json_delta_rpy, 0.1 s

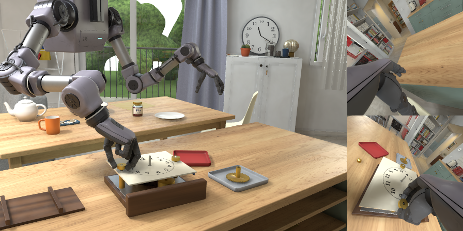R 487 -560 946, -1 -1 -100, 91 41 -1, 22, tips 16 28 123, 22 65 125, 5 64 125, -12 42 57, -28 40 51. L 549 280 1025, 0 0 -100, -100 0 0, 96, tips 15 12 123, 26 -105 124, 5 -106 125, -16 -106 122, -40 -102 103. Base. Camera 889 -1375 1301, -29 93 -23, 95 30 2

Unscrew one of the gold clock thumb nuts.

{"right": {"position": {"x": 0.5, "y": 0.4, "z": -0.1}, "rotation": {"roll": 0.0, "pitch": -0.1, "yaw": -10.3}, "grip": 0.25, "thumb": {"thumb_x": -0.1, "thumb_y": -1.3, "thumb_z": -0.1}}}
